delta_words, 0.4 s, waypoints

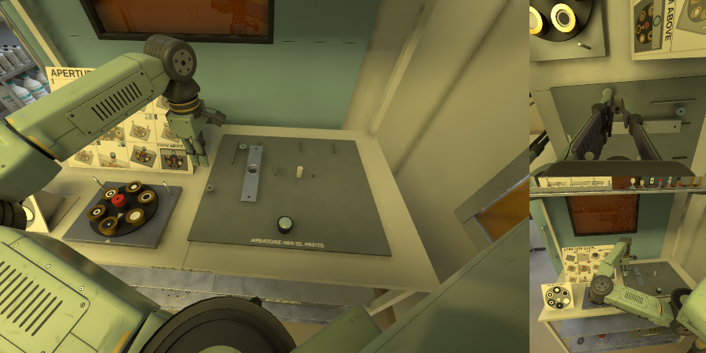R -170 390 426, 1 100 0, 16 0 99, 13. Base. Camera 1309, 0 74 67, 100 0 0

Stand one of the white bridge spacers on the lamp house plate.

R left 153 near 14 cw 16 close 6 B500500500
